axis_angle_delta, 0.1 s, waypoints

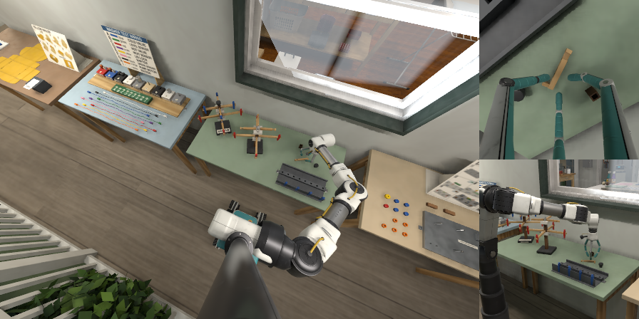R 692 -259 39, 5 7 -100, 90 42 8, 44, tips 0 -29 200, 24 14 200, -24 14 200. Base. Camera 38 14 1180, 35 15 -92, 39 -92 -1

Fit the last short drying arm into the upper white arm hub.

position: 0.5 0.2 -0.4; rotation: -0.24 0.12 0.96 17.1; gripper: 4.5; thumb: 0.0 0.1 0.0; index: 0.1 0.0 0.0; middle: -0.1 0.0 0.0
base: -0.1 0.0 0.0
